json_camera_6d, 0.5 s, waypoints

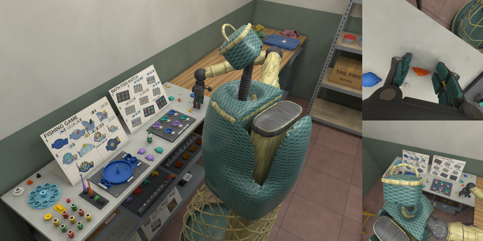R 122 -119 1977, -3 79 61, -34 57 -75, 60. Camera 1137, 3 -79 -61
{"arm": {"position": [0.122, -0.119, 1.977], "rotation": [0.939, 0.229, -0.256, -0.342, 0.566, -0.750], "gripper": 0.060}}

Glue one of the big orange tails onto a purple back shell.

{"arm": {"position": [0.122, -0.110, 1.984], "rotation": [0.939, 0.232, -0.254, -0.343, 0.566, -0.749], "gripper": 0.060}}
